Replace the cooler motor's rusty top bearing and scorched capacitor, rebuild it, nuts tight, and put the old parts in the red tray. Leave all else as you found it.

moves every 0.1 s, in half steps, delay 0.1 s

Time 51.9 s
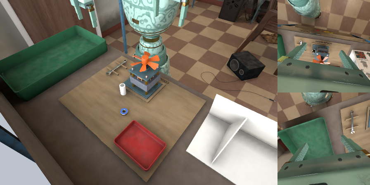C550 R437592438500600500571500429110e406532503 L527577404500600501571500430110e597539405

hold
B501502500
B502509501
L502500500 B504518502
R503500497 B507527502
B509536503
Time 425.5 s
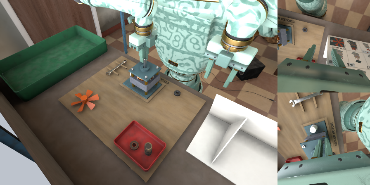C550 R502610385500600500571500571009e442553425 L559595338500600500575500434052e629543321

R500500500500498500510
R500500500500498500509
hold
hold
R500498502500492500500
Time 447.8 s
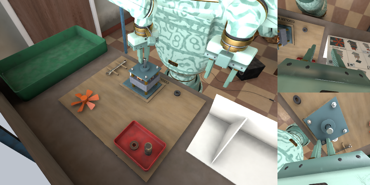C550 R502610385499600500434499424018e446539427 L559595338500600501575500434052e629543321

R500500502500382500500
R500498500500382500500
R500498500500382500500
R500500500500382502500
R500500502500384502500
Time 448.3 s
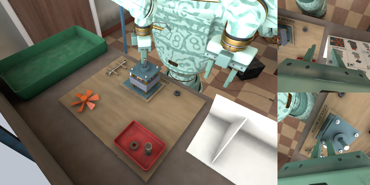C550 R502610384500600500527500404018e447537428 L559595338500600501575500434052e629543321

R500498502500382500500
R500498502500382500500
R500500500500394502500
R500500500500436502500
hold
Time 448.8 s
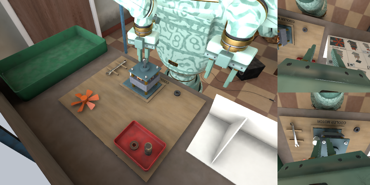C550 R502611385500600499596500474018e448536428 L559595338500600501575500434052e629543321

R500498502500496500500
hold
hold
R502500500500502500482
hold
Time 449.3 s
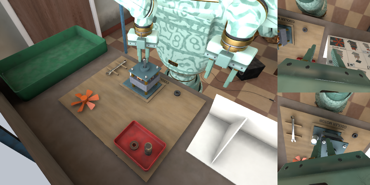C550 R502610385500600499597500475016e448536428 L559595338500600500575500434052e629543321

hold
hold
R500500500500510500500
R500500500500546500500
R500500500500584500500e500498500
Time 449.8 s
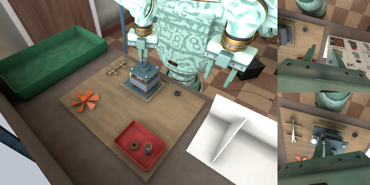C550 R502610385500600500595500468009e447536428 L559595338500600500575500434052e629543321

R500498500500602498500
R500498500500604498500
R500498500500604500500
R500498500500606500500
R502498500498606500500
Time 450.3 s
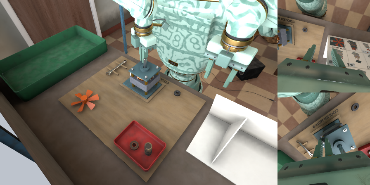C550 R502610385500600500531500405009e447537427 L559595338500600501575500434052e629543321

R502498500498604500500
R502498500498604498500
R502498500498604498500
R502498500500604498500
R502498500500604500500
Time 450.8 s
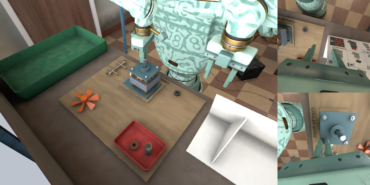C550 R502611385500600500439500421009e446540427 L559595338500600500575500434052e629543321

R500498500498606500500
R500498500498606500500e498506498
R500498498498604500500
R500498498498604500500
R500498498498606500500
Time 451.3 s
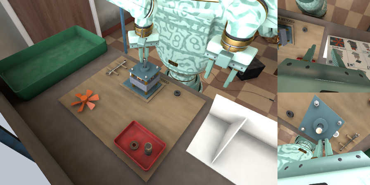C550 R502611385500600500400500506009e445542427 L559595338500600500575500434052e629543321

R500498498498606498500
R500498498498604498500
R500498498500604500500
R500498498500604500500
R500498498498600500500
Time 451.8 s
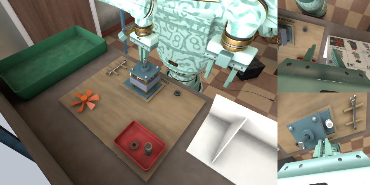C550 R502611385500600500449500586009e444547426 L559595338500600500575500434052e629543321

R500498500498582500500
R500498500498562500500e498504500
R500498500500554500500
R500498500500552500500
R500498500500552500500
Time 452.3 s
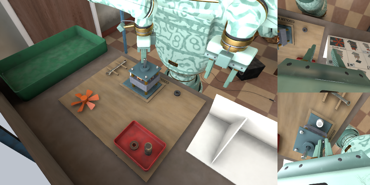C550 R502611385500600500512500599009e443549426 L559595338500600501575500434052e629543321

R500498500500548500500
R500500500500486500500
R500500502500468500500
hold
hold
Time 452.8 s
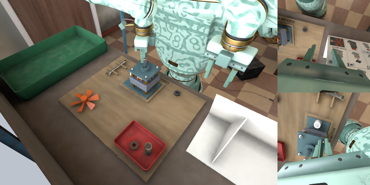C550 R502611385500600500521500598009e443549426 L559595338500600501575500434052e629543321

hold
R500500500500498500515
hold
hold
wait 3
R500482502498500500504
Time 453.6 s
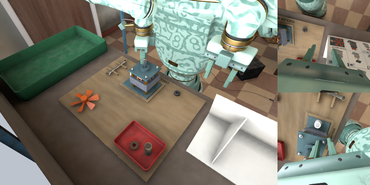C550 R502611385500600500520500598024e443549426 L559595338500600500575500434052e629543321

R497466505
R484472511500494500500
R465490521500486500500
R445510531500478500500
R432526537500470500500
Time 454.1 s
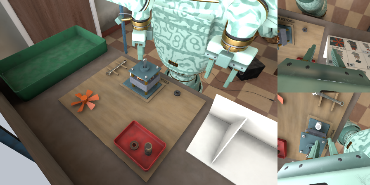C550 R497606388500600499513501599028e439547434 L559595338500600501575500434052e629543321

R422540543502456502500
R421546545500440502500
R426550542500426502500
R434552537500418502500
R447546530500426502500
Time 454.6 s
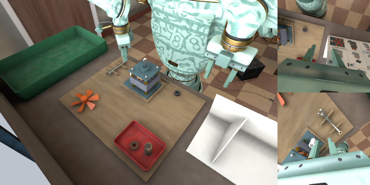C550 R475620399500600500455500589028e431553455 L559595338500600501575500434052e629543321

R458536524500438502500
R469524518500454502500
R478516512500470500500
R489508506500484500500
hold
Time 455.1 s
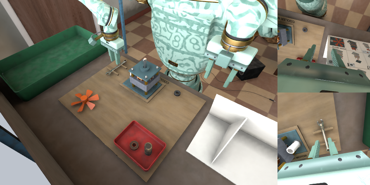C550 R468626404500600500425500567028e429555463 L559595338500600501575500434052e629543321

hold
hold
hold
R505520503e499502496
R507542507
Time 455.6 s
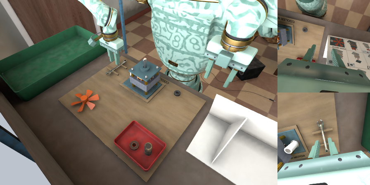C550 R468629404500600500425500566028e429555463 L559595338500600500575500434052e629543321

R505550505
R502546502
R502528500
R502508502
hold
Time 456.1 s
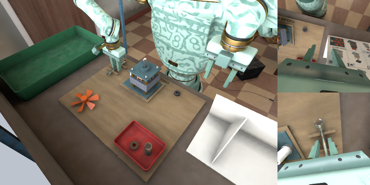C550 R469637404500600500425500566028e429560461 L559595338500600501575500434052e629543321

hold
R500498500500500500472
hold
hold
hold
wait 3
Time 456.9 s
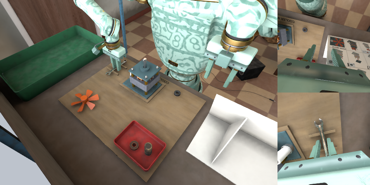C550 R469637404500600500425500566010e429560461 L559595338500600500575500434052e629543321

hold
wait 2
R502478502
R507456503500498500500
R527444505500492500500
R550442505500486500500
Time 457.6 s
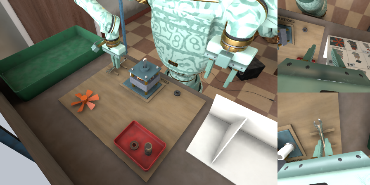C550 R471629405500600500423500564009e429556461 L559595338500600500575500434052e629543321

R573438509500478500500
R589432510500474500500
R596430513502472500500
R596430513502472500500e531446435 Le498500500
R592434512502472498500e539446436
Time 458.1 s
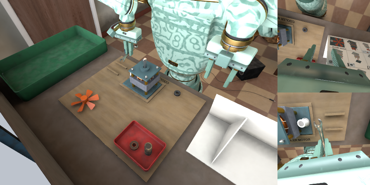C550 R493611407499600500410499545009e435544447 L559595338500600500575500434052e629543321

R587440506502474498500
R577464486500474498500
R566492461500474498500
R552518440500474498500
R540532430500478498500
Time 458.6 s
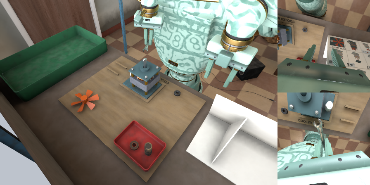C550 R511604403499600500403499524009e446538428 L559595338500600500575500434052e629543321

R530532440500482498500
R519524458498488500500
R510512478498494500500
hold
hold
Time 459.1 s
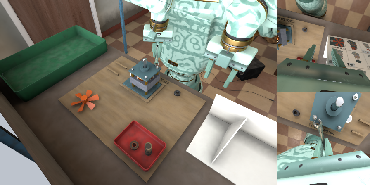C550 R517610391500600500401500512009e452540419 L559595338500600500575500434052e629543321

hold
R500504498
R500508498500502500500
R502508498
R502506498
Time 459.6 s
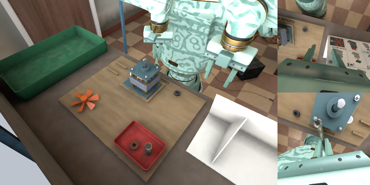C550 R517611391500600500401500513009e452541419 L559595338500600501575500434052e629543321

R501502496
R501500496
R501500494
R501500492
R501500492
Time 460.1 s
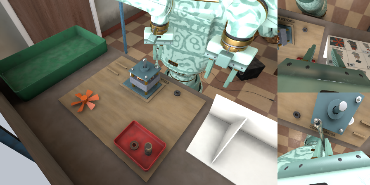C550 R517612389500600500401500513009e452541418 L559595338500600500575500434052e629543321

R501500492
R501500494
hold
hold
hold
R513500495500524500500
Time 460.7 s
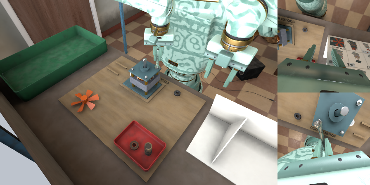C550 R517612388500600500401500513009e453542417 L559595338500600500575500434052e629543321

R525500491500550500500
R530500488500560500500
R530500484498560498500
R527500481498560498500
R527500479498562498500
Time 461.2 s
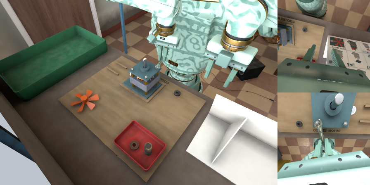C550 R524612386500600500419500559009e458544411 L559595338500600500575500434052e629543321

R524500475498562498500
R522500474500562500500
R519500470500562500500
R515500469498562500500
R512500467498562498500
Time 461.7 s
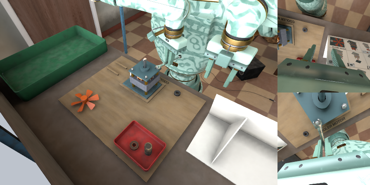C550 R529612380499600501457499590009e464546406 L559595338500600500575500434052e629543321

R508500468498560498500
R504500477498540498500
hold
R499500494498506500500
hold
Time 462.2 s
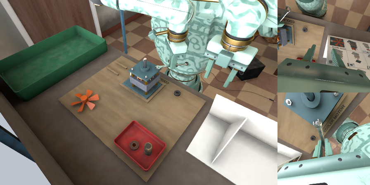C550 R531612375500600500487500599009e465548404 L559595338500600500575500434052e629543321

R499500494498508500500
R499500482498530500500
R498498470498554500500
R495498464498566500500
R491498463498570500500
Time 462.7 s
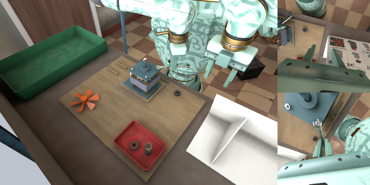C550 R531612371500600501516499599010e467549403 L559595338500600500575500434052e629543321

R487498464498570500500
R484498466498566500500
R486498478498544500500
hold
R493500493
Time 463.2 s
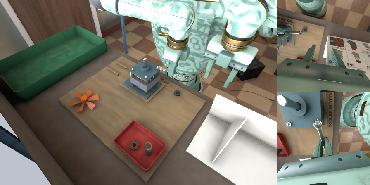C550 R529612365501600501553499585010e467551402 L559595338500600500575500434052e629543321

hold
R495500495 L502500498
R500498498498498502500 L510500490
R505494503498490502500 L523500480
R511482502498490500500 L535500469
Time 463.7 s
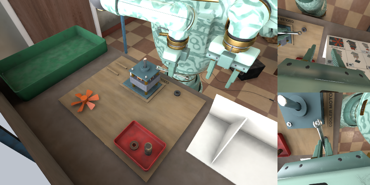C550 R530611365500600500550500587009e468551402 L562595335500600501575501434052e632545321

R514466499500492500500 L542500466
R501450496500488500500 L537500471
R483440495500480500500 L529500478e520532507
R466430494500470500500 L514500489
R462430493500462500500
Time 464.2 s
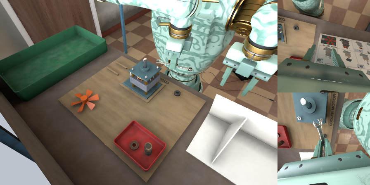C550 R526596364500600500532500595009e468542405 L569596329500600501575501434052e640554324

R468468494500456500500
R477518496500452500500
R487558498500454502500
R496576499500460502500
R502566502500470500500
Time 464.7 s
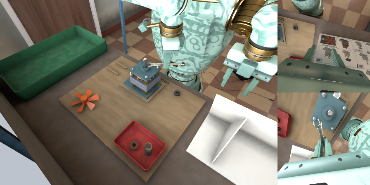C550 R522606363500600501493499600009e465544406 L569596329500600501575500434052e640554324

R502546502498480500500
R500522502498490500500
hold
hold
hold
R498502500500502500500
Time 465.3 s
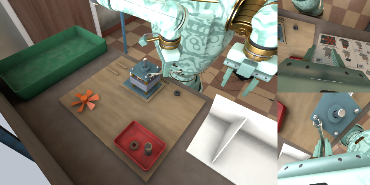C550 R522610363500600500486500599009e464547405 L569596329500600501575500434052e640554324

R494506501
R494508501
R496506501
R498502498
R496500499
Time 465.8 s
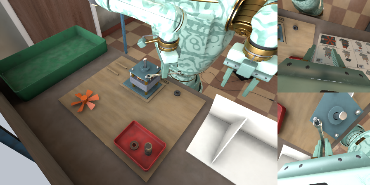C550 R521612363500600500487500599009e463548405 L569596329500600501575500434052e640554324

R493500497
R491500498
R491498498
R491498498
hold
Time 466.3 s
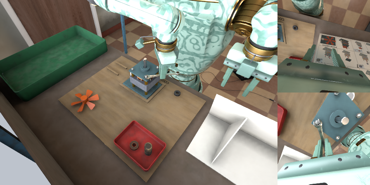C550 R519612362500600500487500599009e462548406 L569596329500600501575500434052e640554324

hold
hold
R499500486500526500500
R499500474500550500500
R496498468500560500500
R494498469498562500500
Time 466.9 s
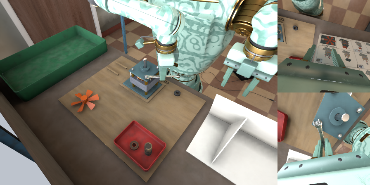C550 R519612357500600501515499599009e464550404 L569596329500600501575500434052e640554324

R490498469498562500500
R486498470498562500500
R482498471498564500500
R479500473500564500500
R477500476500564500500
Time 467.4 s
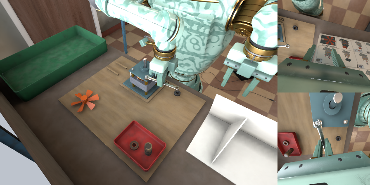C550 R516612350500600500565499576009e466552402 L569596329500600500575500434052e640554324

R474498478498564500500
R472498481498564500500
R468500483500564500500
R469500487500560502500e489542498
R470498491498558502500e485588497
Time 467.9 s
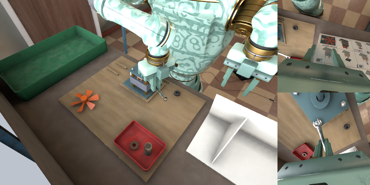C550 R510612345500600500594499533010e465557402 L569596329500600501575501434052e640554324

R475500495498546500500e489584498
Re496544501
R494500499498512500500
hold
hold
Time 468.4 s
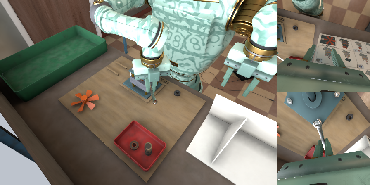C550 R507612344500600500599500516010e464567402 L569596329500600501575501434052e640554324

R500500500500500500500
R506498499500490500500
R509488494500488502500
R510474490
R499472492500486500500
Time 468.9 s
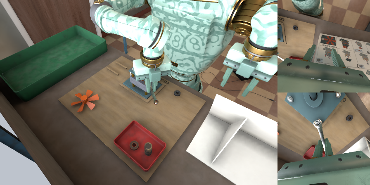C550 R508610343500600500598500521009e466565400 L569596329500600501575500434052e640554324

R482480499498466500500
R463492509498442500500
R450500513500422500500
R440504515502410500500
R436506518500402500500
